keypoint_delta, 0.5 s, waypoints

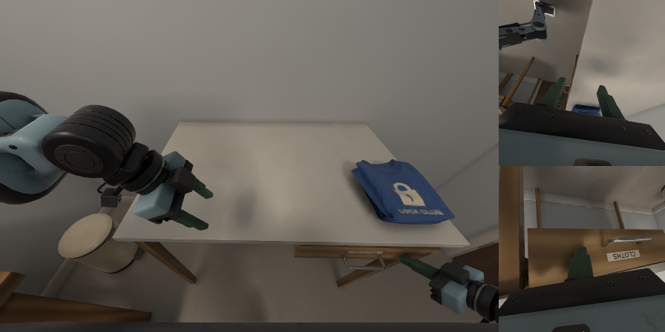R 456 538 139, -34 62 71, -89 2 -45, 0. L -96 313 179, 47 88 5, -1 -5 100, 60. Base. Head 0 46. Camera 1290, 0 72 70, 100 0 0

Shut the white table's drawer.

R500501511500500499500500499 L500500500 B500500500 E500500
